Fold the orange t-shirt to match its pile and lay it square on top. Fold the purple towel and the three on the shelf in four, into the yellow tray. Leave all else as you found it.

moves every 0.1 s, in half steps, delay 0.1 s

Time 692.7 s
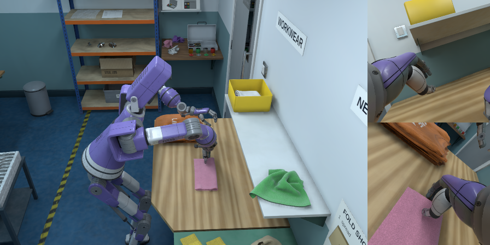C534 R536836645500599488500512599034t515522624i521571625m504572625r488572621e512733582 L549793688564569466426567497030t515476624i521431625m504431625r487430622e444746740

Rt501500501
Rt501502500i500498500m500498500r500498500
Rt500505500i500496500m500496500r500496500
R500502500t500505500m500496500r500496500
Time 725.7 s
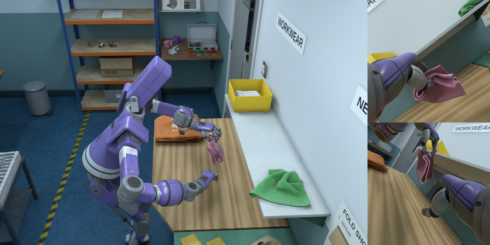C534 R536797555534582546549443566033t515523624i521571625m504571625r487572622e447744489 L543764600550586494414550511003t517462623i521443626m508444626r487422621e504768673

L507446526500502498500e511448529
L507442528e507452526
L506444530500500498500e503464522
L506444532500500498500
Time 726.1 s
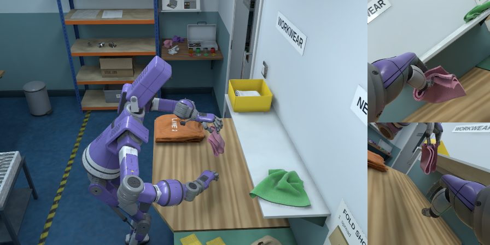C534 R536797555534582546549443566033t515523624i521571625m504571625r487572622e447744489 L545751605551586493415551512003t517462623i521443626m508444626r487422621e506759678

L504444534500502498500
L504444534
L506442532500502498500
L508446530
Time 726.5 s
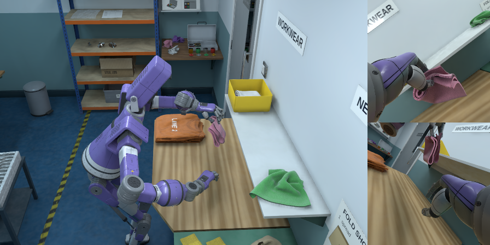C534 R536797555534582546549443566033t515523624i521571625m504571625r487572622e447744489 L546740612552585492416552513003t517462623i521443626m508444626r487422621e506752682

L505464520
hold
L500498500500500498500
hold
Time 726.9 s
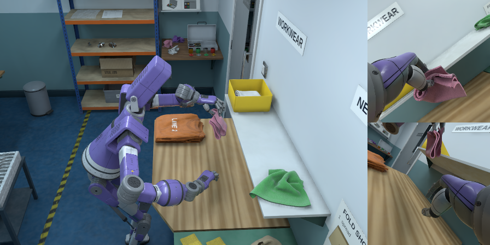C534 R536797555534582546549443566033t515523624i521571625m504571625r487572622e447744489 L547732616552585492416553513003t517462623i521443626m508444626r487422621e506749684

L500500500
L500496502
L503476512498500498500
L507454524498498496500
